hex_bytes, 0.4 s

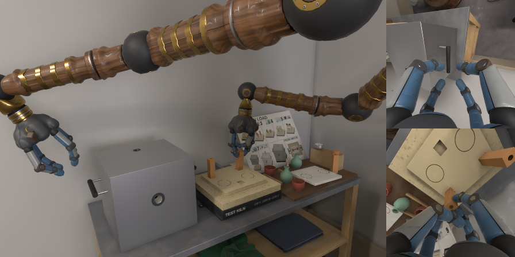R 194 429 1136, -11 99 4, -46 -8 88, 0, tips 0 29 138, 20 0 180, 0 28 179, -20 0 179. L -424 301 781, 40 89 22, -20 32 -93, 47, tips 0 34 179, 34 0 178, 0 -34 178, -34 0 178. Base. Camera 600, -1 26 97, 100 5 0

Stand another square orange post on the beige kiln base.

84083D82E8647897FEFFF800800800800800800800800800800800800800800800800800800C12800800800800800800800800800800800800800800800
